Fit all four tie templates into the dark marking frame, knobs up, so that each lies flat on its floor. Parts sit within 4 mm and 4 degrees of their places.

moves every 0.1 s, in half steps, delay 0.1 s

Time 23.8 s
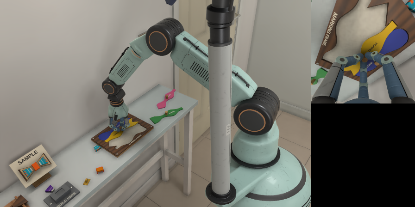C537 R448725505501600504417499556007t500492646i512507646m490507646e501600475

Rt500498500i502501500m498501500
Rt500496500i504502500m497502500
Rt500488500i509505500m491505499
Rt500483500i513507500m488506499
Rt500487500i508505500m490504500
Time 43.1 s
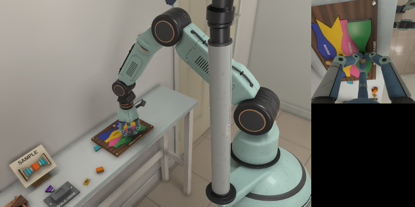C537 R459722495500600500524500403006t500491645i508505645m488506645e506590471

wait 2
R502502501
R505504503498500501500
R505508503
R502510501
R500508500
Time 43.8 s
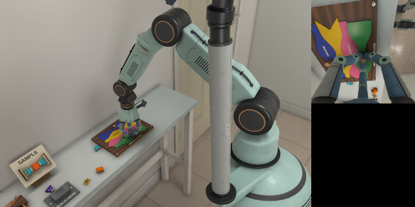C537 R460724495500600499524499403006t500491645i508505645m488506645e506591472

R500506500
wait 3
Rt499508496i491495495m510493494
Rt500499500i499500500m501500500
Rt500498500i502501500m498501500
Rt500496500i503502500m497502500
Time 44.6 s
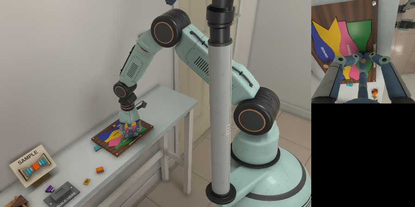C537 R460725495500600499524499403008t500489646i509506646m487506646e506592472

Rt500489500i510506500m491505500
Rt500482500i516509500m486509500
Rt500487501i513507501m490506501
Rm496503501
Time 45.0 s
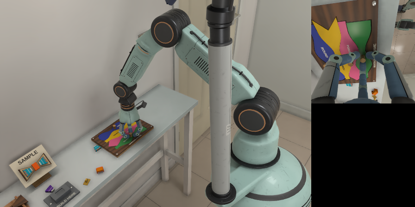C537 R460725495500600499524499403033t500475646i519512646m477512646e506591472

hold
Ri501500500
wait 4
R500494500
R500482500
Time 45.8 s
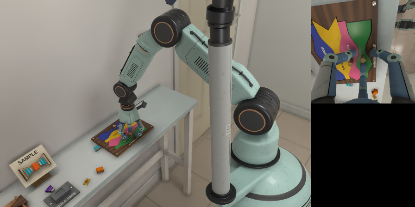C537 R460724495500600499524499403040t500472647i524514646m476514647e506591472

R502466499
R504450499
R510434491
R520422482
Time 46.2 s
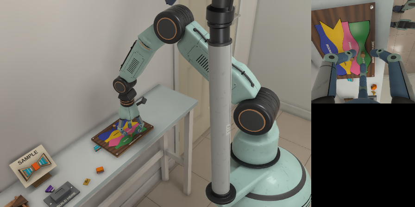C537 R461716495500600499524499403040t500472647i524514646m476514647e511584469

R533420471
R545428461
R547446461
R535466471
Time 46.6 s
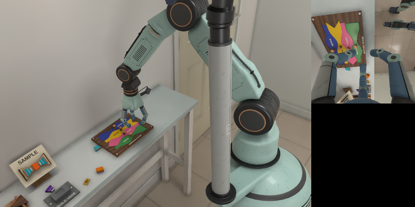C537 R469698487499600499524500403040t500472647i524514646m476514647e523571462

R522482483
hold
R502498499
R500500500
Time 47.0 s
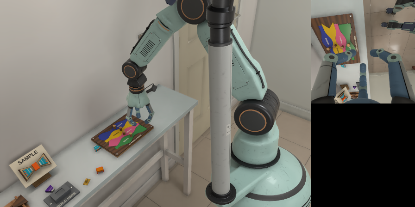C537 R472696485500600499524499403040t500472647i524514646m476514647e526569460

hold
hold
hold
hold
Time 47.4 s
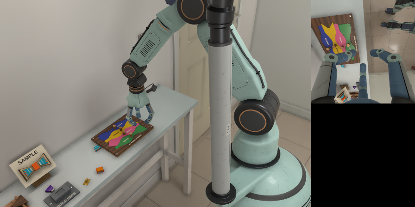C537 R472696485500600499524499403040t500472647i524514646m476514647e526569460

hold
hold
hold
hold
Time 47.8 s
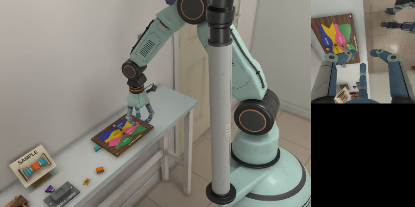C537 R472696485500600499524499403040t500472647i524514646m476514647e526569460

done
